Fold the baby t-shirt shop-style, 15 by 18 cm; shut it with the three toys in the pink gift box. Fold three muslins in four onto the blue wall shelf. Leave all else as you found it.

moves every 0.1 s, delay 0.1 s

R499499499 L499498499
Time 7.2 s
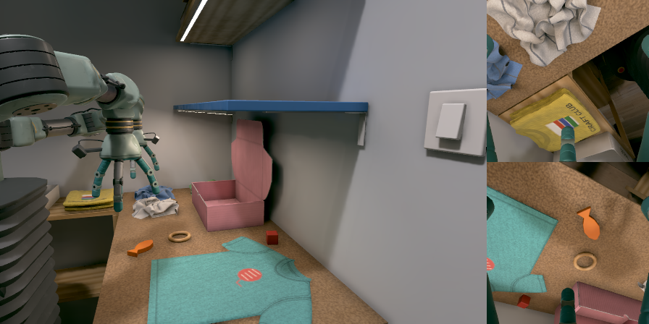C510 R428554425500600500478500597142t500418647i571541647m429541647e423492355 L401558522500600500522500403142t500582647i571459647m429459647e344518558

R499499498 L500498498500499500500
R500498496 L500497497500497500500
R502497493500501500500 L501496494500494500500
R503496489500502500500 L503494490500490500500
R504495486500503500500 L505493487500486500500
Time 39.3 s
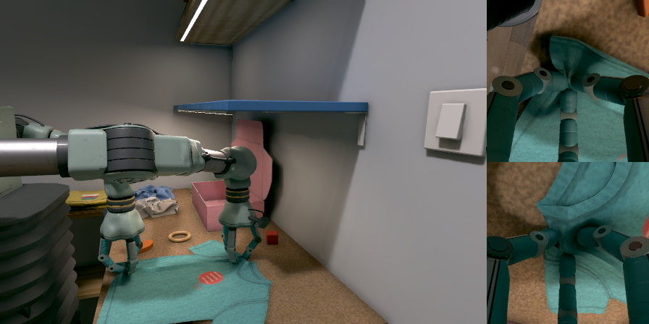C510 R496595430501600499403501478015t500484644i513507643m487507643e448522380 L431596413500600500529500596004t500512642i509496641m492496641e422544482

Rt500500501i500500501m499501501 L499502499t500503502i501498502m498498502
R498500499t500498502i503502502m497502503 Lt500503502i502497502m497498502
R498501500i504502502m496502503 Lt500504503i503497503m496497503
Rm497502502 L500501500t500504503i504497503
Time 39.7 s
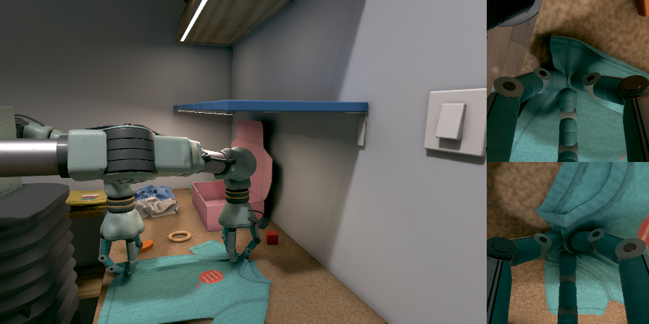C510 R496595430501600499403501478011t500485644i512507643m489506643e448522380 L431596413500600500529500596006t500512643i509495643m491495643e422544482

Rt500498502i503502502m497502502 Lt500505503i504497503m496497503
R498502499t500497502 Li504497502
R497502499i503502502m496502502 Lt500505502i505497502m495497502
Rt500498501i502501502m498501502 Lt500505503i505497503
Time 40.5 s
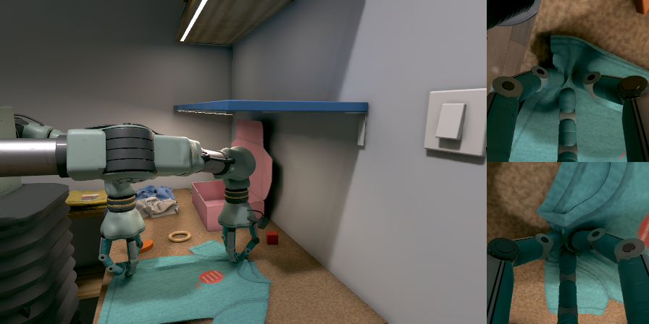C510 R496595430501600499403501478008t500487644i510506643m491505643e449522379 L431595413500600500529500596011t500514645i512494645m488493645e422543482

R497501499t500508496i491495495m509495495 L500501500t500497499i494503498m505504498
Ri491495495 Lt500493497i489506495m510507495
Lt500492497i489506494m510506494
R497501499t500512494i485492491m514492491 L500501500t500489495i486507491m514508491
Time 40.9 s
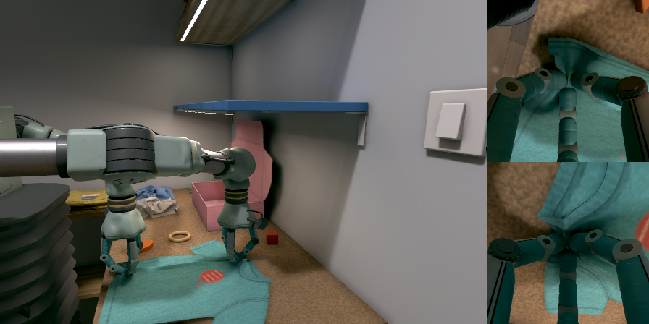C510 R496596430501600499403501478004t500489643i509505643m493504642e449522379 L432595413500600500529500596004t500511644i509496644m492495644e422543482

Rt500514492i482490488m517490488 Lm513507492
R497502499 Li487507492
Lt500492496i488507493m512507493
Rt500516491i480489486m519489486 L500501499t500486492i481510487m518511487
R497501499 Lt500485491i479511485m520512485
R496502499m519489485 L501502499t500483490i478512483m521512483
Ri480489485 L501501500m522512483
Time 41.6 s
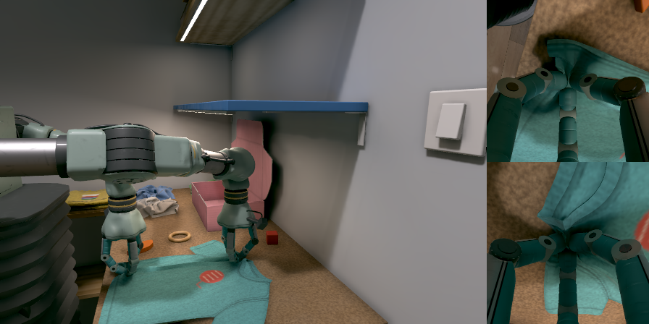C510 R495596430501600499403501478003t500490643i509505643m493504642e449522378 L432595413500600500529500596003t500510644i508496643m492496644e422543482

R496502499t500517490
L501501500
R496501499
R497502499500500501500
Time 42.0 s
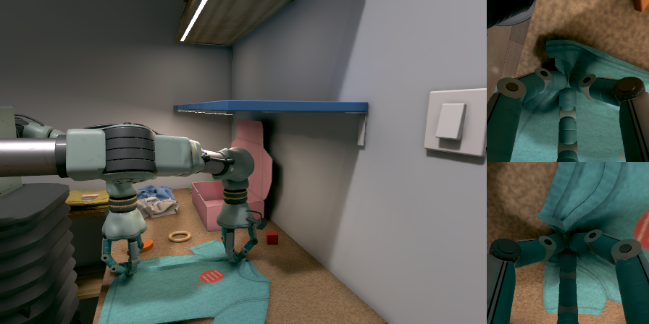C510 R495596430501600499403501478002t500490643i509505643m493504642e449521378 L432595413500600500529500596002t500509644i508496643m492495643e422543482

R497502499
hold
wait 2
R497500499501500500500 L501500499
R497498499501500498500 L501498499499500499500
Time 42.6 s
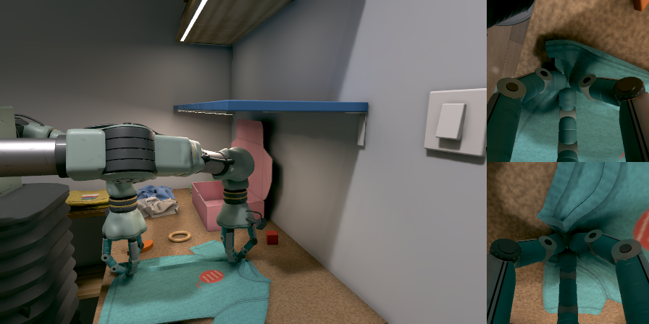C510 R495596430501600499403501478002t500490643i509505643m493504642e449521378 L432595413500600500529500596002t500509644i508496643m492495643e422543482

R497494498501500496500m520489485 L500494499498500498500
R498489498501500494500 L499489499497499498500
R498484497502500492500i479488485 L499485498497499498500
R498482496503500491500m520488485 L499483496496500498500
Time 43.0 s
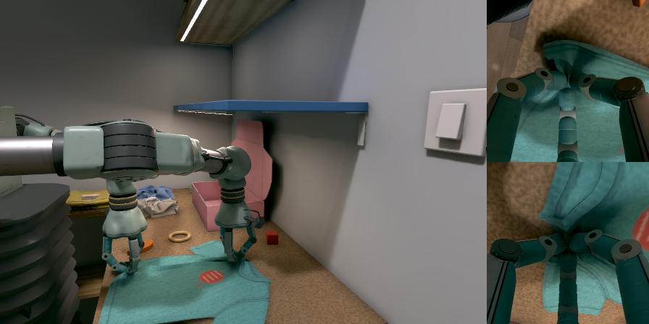C510 R495594430505600501403505478002t500490643i509505643m493504643e450519374 L433594413502600498529502596002t500509644i508496643m492495643e422543483

R498482495503499490500 L499483495496500497500
R499482495503499490500 L499484495496500497500
R499483494503500490500 L500484495496500497500
R499484493503500490500 L500484495496500498500
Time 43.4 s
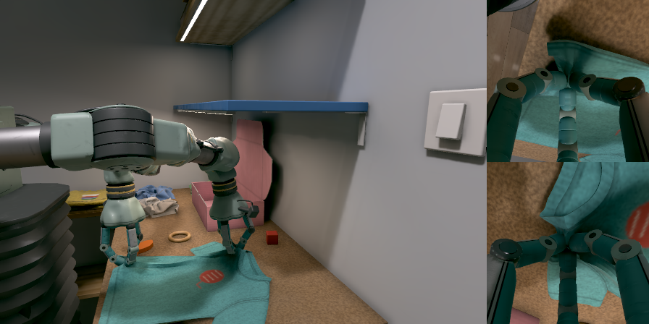C510 R495588428518598504404519477002t500490643i509505643m493504643e452513365 L433588411505600493529505596002t500509644i508496643m492495643e422541484

R499485493502500490500 L500484494496500498500
R499485492502500490500 L500485492496500498500
R500485491502500490500 L501485491496500497500
R500485490503500490500 L501485490496500497500
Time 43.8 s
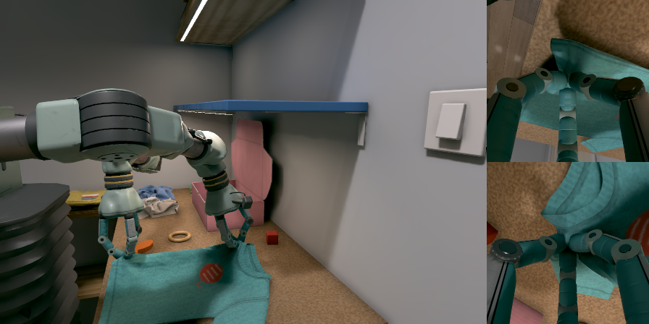C510 R495582426531595507408532478002t500490643i509505643m493504643e452508358 L433582409508599488529510595002t500509644i508496643m492495643e422540484

R500485489502500491500 L501485490495500497500
R500485488502500491500 L501485489495500497500
R501484487502500491500 L501484489495500497500
R501484487502500492500 L501483488495500497500
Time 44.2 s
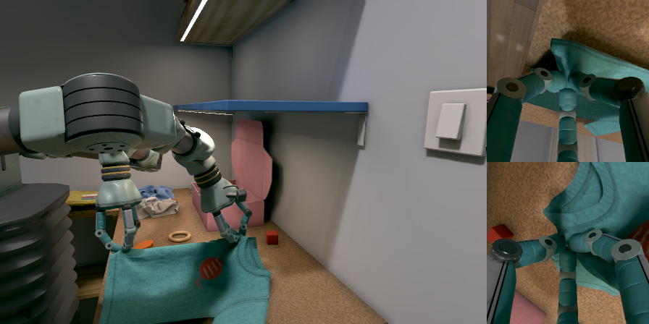C510 R496576421544589511413545480002t500490643i509505643m493504643e451503349 L434576404512597481530515594002t500509644i508496643m492495643e423538482

R502482486502500492500 L501482486495500497500
R502482485502500492500 L502482485495500497500
R502482484502500492500 L502482484495500497500
R502482484501500493500 L502482485495500498500
